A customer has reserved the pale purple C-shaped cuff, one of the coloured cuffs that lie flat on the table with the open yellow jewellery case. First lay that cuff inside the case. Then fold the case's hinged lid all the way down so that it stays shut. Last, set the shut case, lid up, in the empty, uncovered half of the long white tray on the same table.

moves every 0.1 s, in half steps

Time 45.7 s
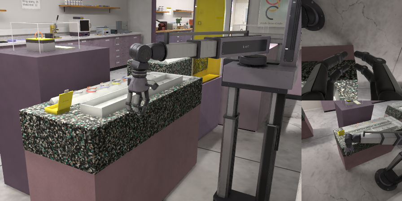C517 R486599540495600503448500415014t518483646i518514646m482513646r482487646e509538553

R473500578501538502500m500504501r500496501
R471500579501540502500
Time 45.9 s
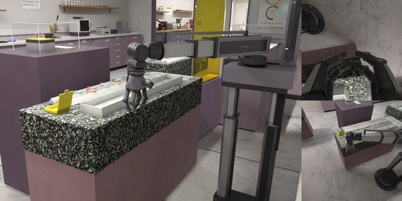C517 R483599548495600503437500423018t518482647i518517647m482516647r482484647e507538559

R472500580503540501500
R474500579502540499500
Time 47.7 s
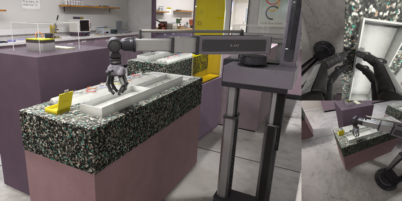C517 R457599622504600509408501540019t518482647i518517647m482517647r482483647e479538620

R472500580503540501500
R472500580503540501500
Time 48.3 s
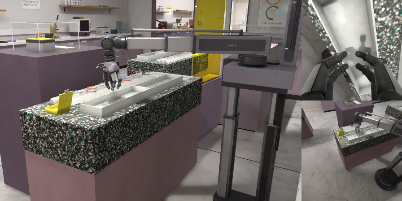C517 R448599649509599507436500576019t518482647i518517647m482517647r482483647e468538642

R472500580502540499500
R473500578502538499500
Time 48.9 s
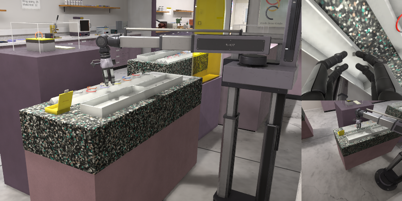C517 R439599673512599503473500596019t518482647i518517647m482517647r482483647e457538666

R472500580501540497500
R474500579501540497500
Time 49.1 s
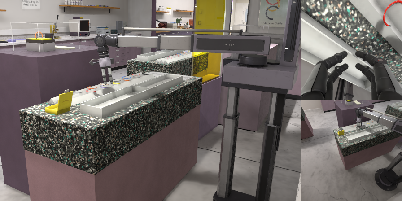C517 R437599679513599502483500599019t518482647i518517647m482517647r482483647e454538674

R470500581502540499500
R471500579500538500500
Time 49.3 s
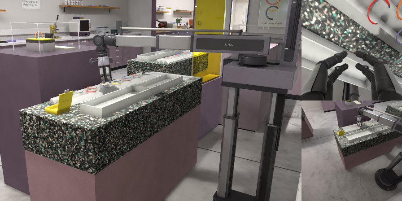C517 R433599689514599500501500600019t518482647i518517647m482517647r482483647e450538682

R470500581500540500500
R473500582499540498500
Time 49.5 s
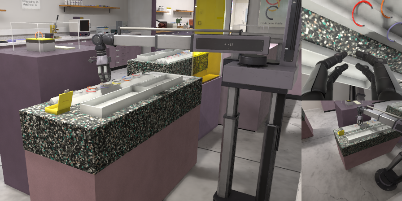C517 R430599698514599497515500599019t518482647i518517647m482517647r482483647e447538691

R473500582501540497500
R472500580501540497500
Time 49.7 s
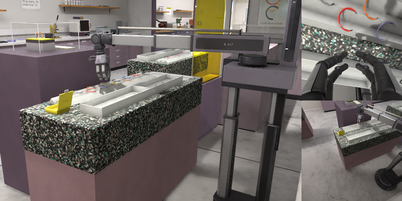C517 R428599704514599496526500597019t518482647i518517647m482517647r482483647e444538700

R472500580500540500500
R477500568500534500500
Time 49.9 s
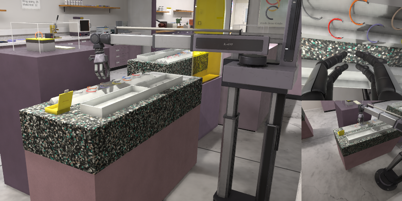C517 R425599714514599493543500591019t518482647i518517647m482517647r482483647e441538708

R481500556500528500500
R488500532500516500500
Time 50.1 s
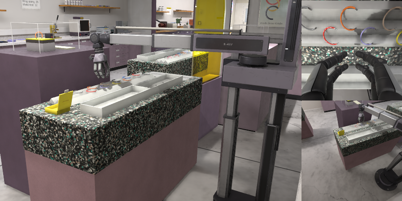C517 R423599719513599492550500586019t518482647i518517647m482517647r482483647e439538715

R494500515
R499500503
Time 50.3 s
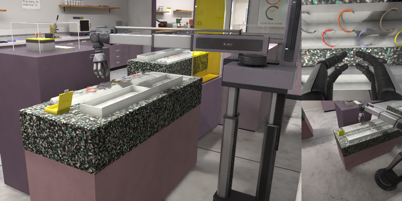C517 R423599720513599492551501586019t518482647i518517647m482517647r482483647e438538717

hold
hold
R498498505498500497500
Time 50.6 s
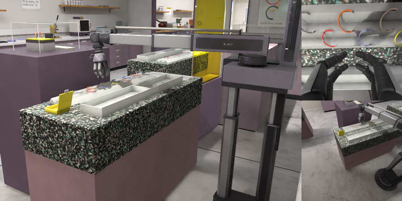C517 R423599720513599492551500586019t518482647i518517647m482517647r482483647e438538717

R497496515494500490500
R493492529490500483500
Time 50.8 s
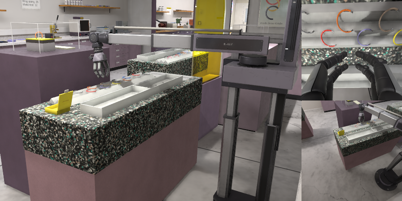C517 R423598722518598489551500586019t518482647i518517647m482517647r482483647e436538719

R490488540487500477500
R489486541487500477500
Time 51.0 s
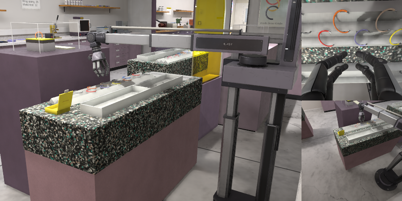C517 R422597726525596485551500586019t518482647i518517647m482517647r482483647e431538724

R492486534489500481500
R496490518493500488500
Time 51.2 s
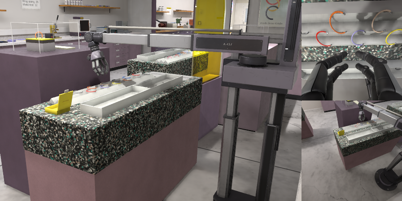C517 R421595729531593482551500586019t518482647i518517647m482517647r482483647e426538730

hold
R500498500
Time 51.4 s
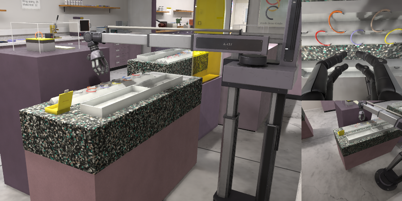C517 R421595729532593481551500586019t518482647i518517647m482517647r482483647e424538732

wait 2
R498504501
R500518500e501518502
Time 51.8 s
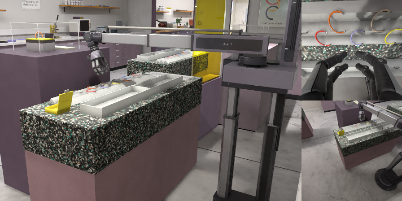C517 R421595729532593481551500586019t518482647i518517647m482517647r482483647e424538732

R500534500e501534502
R500550500e504544500
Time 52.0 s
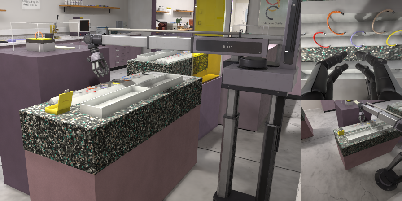C517 R421599729532593481551500586019t518482647i518517647m482517647r482483647e424541732

R500560500e505546497
R500562500e507548496
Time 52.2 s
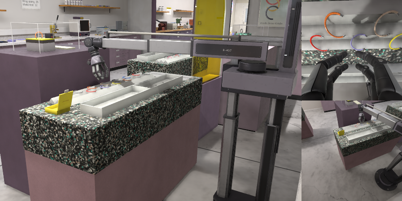C517 R421605729531593482551500586019t518482647i518517647m482517647r482483647e425546732

R500558500e502548499
R500556500e500546500
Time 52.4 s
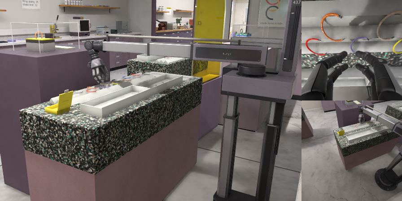C517 R421610729531593482551500586019t518482647i518517647m482517647r482483647e425551731

R500556500e500546500
R500548500e497546502
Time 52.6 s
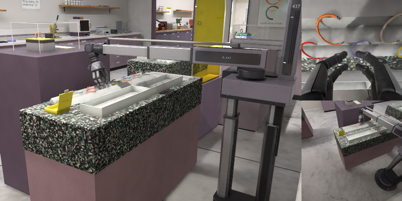C517 R421615729531593482551500586019t518482647i518517647m482517647r482483647e425556731

R500536500e493540504
hold
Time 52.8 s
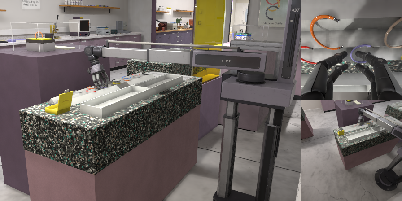C517 R421618729532593481551500586019t518482647i518517647m482517647r482483647e424561732

R500502500
hold
